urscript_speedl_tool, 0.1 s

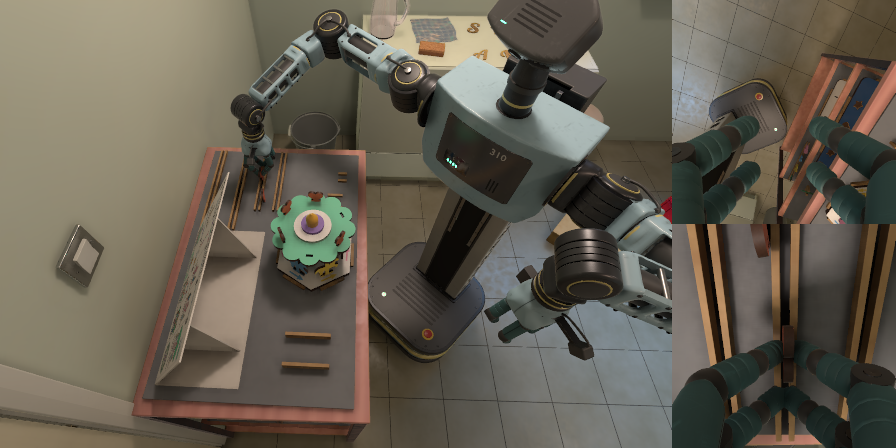R -231 884 771, 0 100 0, -100 0 4, 0, tips 19 -5 131, 19 10 131, -19 5 130, -19 -5 130. L 301 629 202, 0 100 0, -94 0 -33, 33, tips 19 25 131, 19 -25 131, -19 -25 131, -19 25 131. Base. Camera 936, 0 84 54, 100 0 0

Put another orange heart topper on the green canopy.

speedl(in_tool([0.111, -0.063, -0.146, 0.06, 0.06, 0.37]), a=5) # right
rq_move(255) # right
set_thumb([0.000, 0.000, 0.000]) # right
set_index([0.000, 0.000, 0.000]) # right
set_middle([0.000, 0.000, 0.000]) # right
set_ring([0.000, 0.000, 0.000]) # right
speedl(in_tool([0.000, 0.000, 0.000, 0.00, 0.00, 0.00]), a=5) # left
rq_move(179) # left
set_thumb([0.000, 0.000, 0.000]) # left
set_index([0.000, 0.000, 0.000]) # left
set_middle([0.000, 0.000, 0.000]) # left
set_ring([0.000, 0.000, 0.000]) # left
set_base([0.000, 0.000, 0.00])
